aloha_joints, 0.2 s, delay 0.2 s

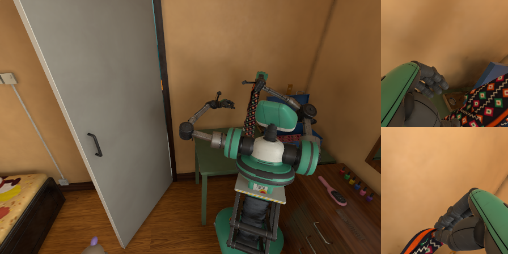R joints 134 -2 -68 79 30 -93 67, 555 128 578, 77 0 -64, 64 1 77, 0, tips 15 39 125, 22 51 126, 4 49 126, -12 47 122, -28 49 109. L joints 72 104 -45 117 134 -32 44, 517 291 365, 26 -89 -38, -96 -28 1, 50, tips 15 -14 124, 21 -79 125, 4 -79 125, -13 -80 122, -27 -82 109. Torso joints 158. Base. Camera -916 87 1080, 78 32 -54, 36 -93 -3
[1.252, 1.807, -0.780, 2.049, 2.344, -0.557, 0.761, 0.52, 0.015, -0.014, 0.124, 0.021, -0.079, 0.125, 0.004, -0.079, 0.125, -0.013, -0.080, 0.122, -0.027, -0.082, 0.109, 2.336, -0.030, -1.193, 1.377, 0.525, -1.623, 1.162, 0.00, 0.015, 0.039, 0.125, 0.022, 0.051, 0.126, 0.004, 0.049, 0.126, -0.012, 0.047, 0.122, -0.028, 0.049, 0.109, 0.158, 0.000, 0.000, 0.000]

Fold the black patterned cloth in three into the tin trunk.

[1.056, 1.853, -0.509, 2.169, 1.874, -0.506, 1.345, 0.52, 0.015, -0.014, 0.125, 0.021, -0.079, 0.126, 0.004, -0.079, 0.125, -0.013, -0.080, 0.122, -0.027, -0.082, 0.110, 2.448, -0.049, -1.345, 1.250, 0.617, -1.596, 1.227, 0.00, 0.018, 0.066, 0.114, 0.020, 0.037, 0.120, 0.005, 0.040, 0.122, -0.012, 0.047, 0.122, -0.028, 0.049, 0.109, 0.158, 0.000, 0.000, 0.000]
